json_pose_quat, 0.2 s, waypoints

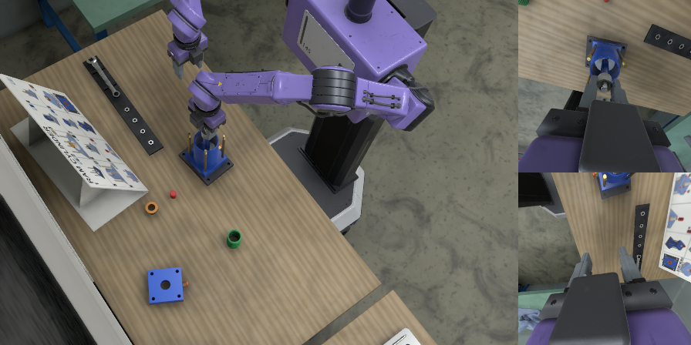R 401 -220 262, 0 0 -100, 100 6 0, 52. L 446 -64 199, 0 0 -100, 12 -99 0, 28. Base. Camera 901 584 1688, -30 -28 -91, -81 59 9
{"right": {"position": [0.401, -0.220, 0.262], "rotation": [0.001, -0.685, -0.728, 0.000], "gripper": 0.052}, "left": {"position": [0.446, -0.064, 0.199], "rotation": [0.001, -0.998, -0.062, -0.001], "gripper": 0.028}, "base": [0.000, 0.000, 0.000]}

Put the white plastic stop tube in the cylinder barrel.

{"right": {"position": [0.400, -0.220, 0.262], "rotation": [0.001, -0.690, -0.724, 0.002]}, "left": {"position": [0.446, -0.063, 0.136], "rotation": [-0.002, -0.998, -0.061, 0.000], "gripper": 0.018}}
